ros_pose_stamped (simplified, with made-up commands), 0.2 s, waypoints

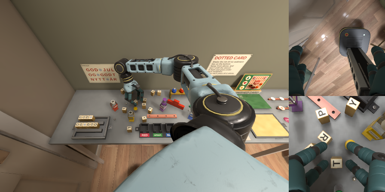R 428 -315 61, -44 3 -90, 7 100 0, 32, tips 19 -24 131, 19 24 131, -19 24 131, -19 -24 131. L 282 258 297, 0 0 -100, 0 -100 0, 112, tips 19 66 131, 19 -66 131, -19 -66 131, -19 66 131. Base. Head -46 50. Camera 107 -55 596, 45 -46 -77, -71 -70 0
right_pose: {position: {x: 0.4276, y: -0.3149, z: 0.0607}, orientation: {x: -0.032, y: -0.973, z: -0.008, w: 0.227}}
right_gripper: {position: 0.0317}
right_thumb: {thumb_x: 0.0187, thumb_y: -0.0238, thumb_z: 0.1312}
right_index: {index_x: 0.0186, index_y: 0.0242, index_z: 0.1311}
right_middle: {middle_x: -0.0186, middle_y: 0.0237, middle_z: 0.1308}
right_ring: {ring_x: -0.0186, ring_y: -0.0236, ring_z: 0.1309}
left_pose: {position: {x: 0.2818, y: 0.2584, z: 0.2971}, orientation: {x: 1.000, y: 0.000, z: -0.001, w: 0.000}}
left_gripper: {position: 0.1117}
left_thumb: {thumb_x: 0.0186, thumb_y: 0.0661, thumb_z: 0.1311}
left_index: {index_x: 0.0186, index_y: -0.0661, index_z: 0.1310}
left_middle: {middle_x: -0.0186, middle_y: -0.0661, middle_z: 0.1310}
left_ring: {ring_x: -0.0186, ring_y: 0.0661, ring_z: 0.1310}
base: {forward: 0.0000, left: 0.0000, turn_left: 0.000}
head: {pan: -0.794, tilt: 0.873}

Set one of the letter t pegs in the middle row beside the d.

right_pose: {position: {x: 0.4280, y: -0.3157, z: 0.0494}, orientation: {x: -0.033, y: -0.974, z: -0.008, w: 0.226}}
right_gripper: {position: 0.0316}
right_thumb: {thumb_x: 0.0187, thumb_y: -0.0233, thumb_z: 0.1311}
right_index: {index_x: 0.0186, index_y: 0.0243, index_z: 0.1311}
right_middle: {middle_x: -0.0186, middle_y: 0.0237, middle_z: 0.1303}
right_ring: {ring_x: -0.0186, ring_y: -0.0240, ring_z: 0.1310}
